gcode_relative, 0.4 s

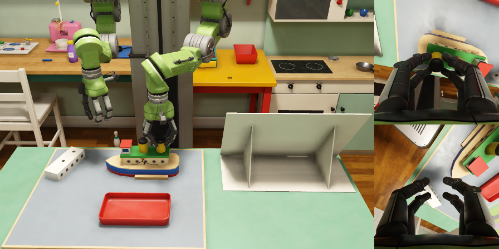R 381 -178 957, 0 0 -100, 75 66 0, 25, tips 18 -20 146, 18 20 147, -18 20 147, -18 -21 147. L 445 33 907, -1 0 -100, 22 -98 0, 18, tips 18 17 147, 18 -17 147, -18 -17 147, -18 17 146. Base. Camera 1451 144 1585, -85 -2 -52, -2 100 0

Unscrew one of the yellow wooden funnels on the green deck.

T1 G91 G1 X0.0 Y0.0 Z0.0 A0.0 B0.0 C0.0 S25.1
T2 G91 G1 X-0.2 Y0.1 Z0.4 A0.1 B-0.1 C-0.1 S12.1
T2 M100 (thumb) 0.0 -4.2 0.0
T2 M100 (index) 0.0 3.8 0.1
T2 M100 (middle) 0.0 5.0 0.6
T2 M100 (ring) 0.0 -3.1 0.1
